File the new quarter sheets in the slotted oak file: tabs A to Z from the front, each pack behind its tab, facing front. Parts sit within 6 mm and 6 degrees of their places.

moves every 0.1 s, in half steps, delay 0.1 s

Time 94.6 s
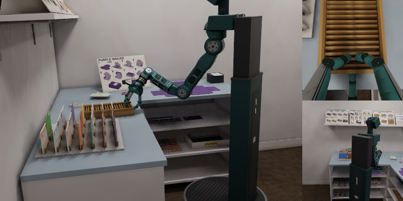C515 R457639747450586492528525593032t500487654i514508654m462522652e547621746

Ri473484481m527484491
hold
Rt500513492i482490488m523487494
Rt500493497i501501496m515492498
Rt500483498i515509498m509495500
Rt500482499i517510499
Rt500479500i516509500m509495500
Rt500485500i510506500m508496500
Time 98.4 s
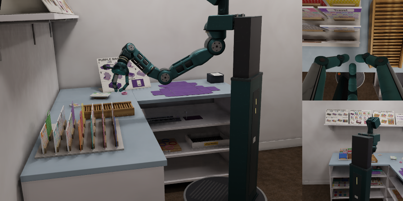C515 R447604700481598496533510594015t500482650i514508649m488507648e516590722

R515504399507498490500t500497501
R517504398509500491500
R524504399509500491500
R530506400509498491500
R535506403510496494500
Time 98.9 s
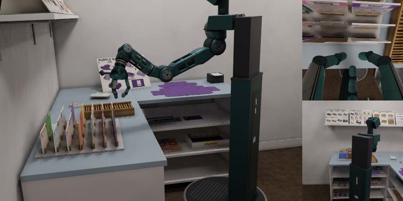C515 R452605672491600503533500594033t500475652i522513652m478513652e516583704

R539506405512498495500
R542504407511498497500
R545504411511496497500
R542504425510498498500
R533504445507498499500
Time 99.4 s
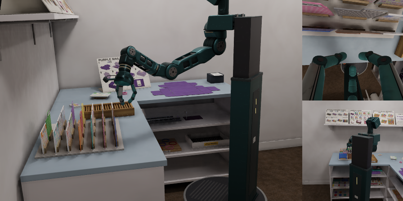C515 R463607646496599514530488595034t500475652i522513652m478513652e521576686

R519502472
R506500492
hold
hold
R500500500
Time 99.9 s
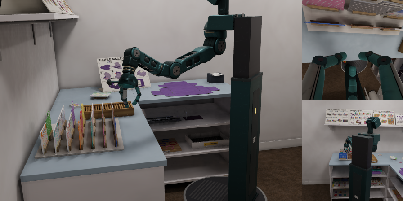C515 R467608639496598517529485594034t500475652i522513652m478513652e524574681

B507500498
B518500497
B531500495
B543500493
B552500491
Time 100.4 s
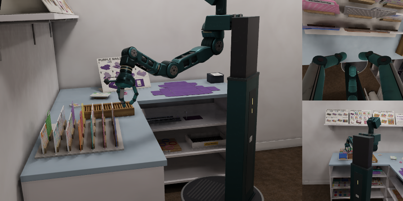C515 R462607643496598517530485594034t500475652i522513652m478513652e518575685

B558499490
B562499489
B562499491
B560499491
B556499491
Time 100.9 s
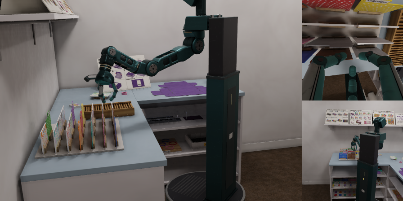C515 R432608668497598517533485593034t500475652i522513652m478513652e491575707

B548500493
B538500495
B527500496
B514500497
hold
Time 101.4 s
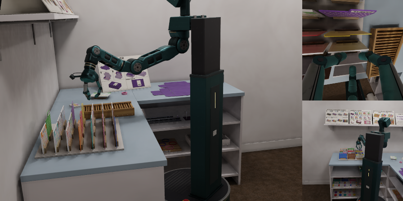C515 R411608686498599517536485592034t500475652i522513652m478513652e471575724

hold
hold
hold
hold
R496532495t500503500i498499500m503499500
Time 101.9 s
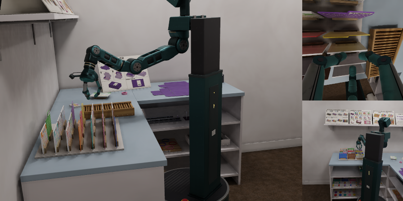C515 R411608686497598517536485592034t500475652i522513652m478513652e470575724

R497562489t500505500i497498500m504498500
R500570491t500505500
R501556498t500505500i497498500m504498500
R504540502t500505500i497498500m504498500
R502522501t500505500i497498500m504498500
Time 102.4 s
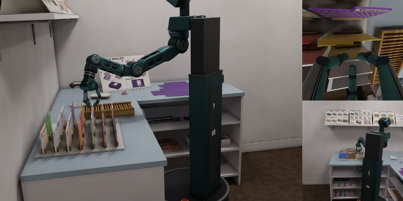C515 R411621685498598518536484592025t500480652i519511652m482510652e472580725

R503512499t500505500i497498500m504498500
R503506499t500505500i497498500m504498500
Rt500505500i497498500m504498500
Rt500505500i496498500m504497500
R499500502t500505500m505497500
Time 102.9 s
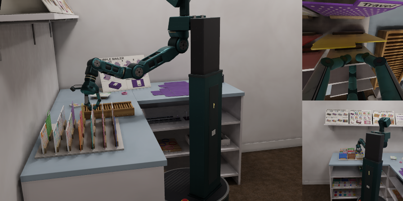C515 R411624685497598517536485592012t500488653i514508652m487507653e473582725

Rt500499500i496498501m500500499
Rt500499499i496498500m500500499
Ri496498500
Ri495497500
Ri495497500
